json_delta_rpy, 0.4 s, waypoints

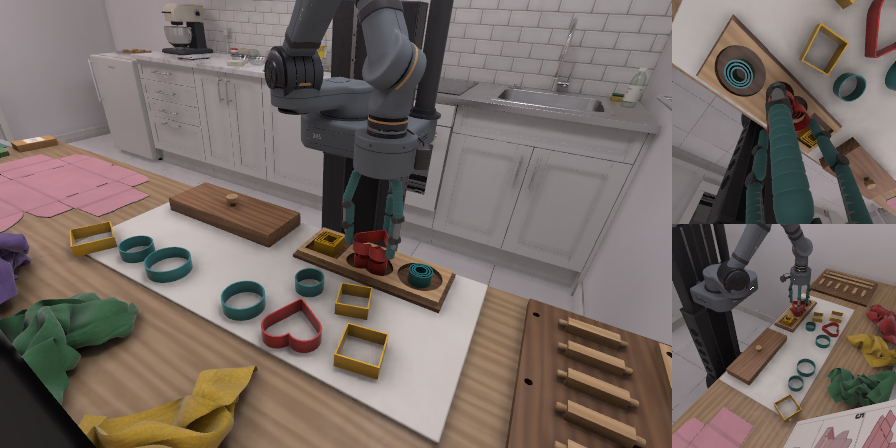R 362 235 78, 0 1 -100, 100 -6 0, 82. Camera 901 440 437, -76 -41 -50, -49 87 4

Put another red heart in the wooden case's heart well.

{"arm": {"position": {"x": -2.2, "y": -2.1, "z": -7.1}, "rotation": {"roll": -0.1, "pitch": 0.2, "yaw": 3.5}, "grip": 0.61}}
